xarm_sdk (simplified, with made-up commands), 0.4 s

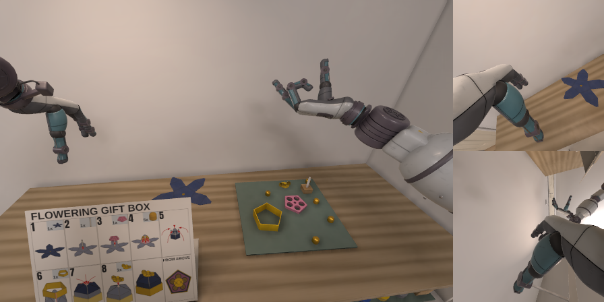R 760 -293 1359, 72 20 67, 10 91 -39, 85, tips 21 -14 152, 22 129 153, 8 55 93. L 713 370 1197, 0 0 -100, -100 0 0, 119, tips 22 14 152, 30 -130 154, 6 -130 154. Base. Head -6 33. Camera 195 -10 1480, 83 -9 -55, -11 -99 0
right.set_servo_cartesian([760.4, -292.6, 1359.5, -30.5, 39.4, -26.9])
right.set_gripper_position(610)
right.move_thumb(21.4, -13.9, 151.8)
right.move_index(21.9, 129.4, 152.5)
right.move_middle(8.4, 54.6, 93.1)
left.set_servo_cartesian([713.4, 369.7, 1196.9, 180.0, -0.1, -90.0])
left.set_gripper_position(850)
left.move_thumb(21.5, 13.7, 151.9)
left.move_index(29.9, -129.7, 153.6)
left.move_middle(5.8, -130.1, 154.5)
base.move(0.0, 0.0, 0.0)
head.move(-6.4, 33.3)

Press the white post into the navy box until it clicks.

right.set_servo_cartesian([816.3, -334.6, 1278.3, 19.1, 79.5, 8.8])
right.set_gripper_position(609)
right.move_thumb(21.2, -13.5, 151.9)
right.move_index(22.2, 129.5, 152.5)
right.move_middle(8.5, 54.6, 93.5)
left.set_servo_cartesian([713.8, 370.0, 1196.8, 180.0, -0.1, -90.0])
base.move(-0.1, 0.2, 0.0)
